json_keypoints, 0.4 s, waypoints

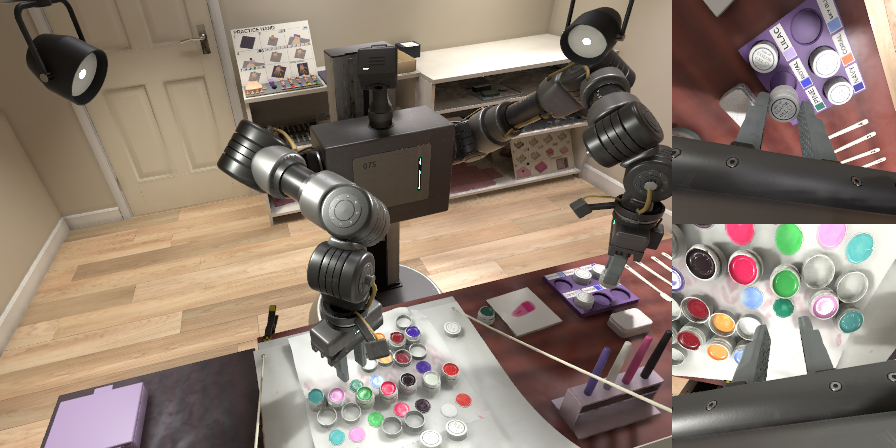R 618 -266 48, -1 1 -100, 46 -89 -1, 30. L 599 253 77, 0 0 -100, -69 73 0, 30. Base. Camera 1029 -355 623, -81 17 -57, 26 96 -8
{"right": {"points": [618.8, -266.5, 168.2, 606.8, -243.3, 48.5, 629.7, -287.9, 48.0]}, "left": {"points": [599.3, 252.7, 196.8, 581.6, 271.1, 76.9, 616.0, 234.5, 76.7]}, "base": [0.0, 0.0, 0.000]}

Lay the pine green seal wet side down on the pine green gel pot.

{"right": {"points": [619.4, -266.1, 164.8, 607.9, -243.7, 44.8, 630.9, -288.3, 44.8]}, "left": {"points": [598.4, 252.4, 197.1, 591.5, 260.2, 77.1, 606.0, 244.8, 77.2]}, "base": [0.1, 0.0, 0.000]}
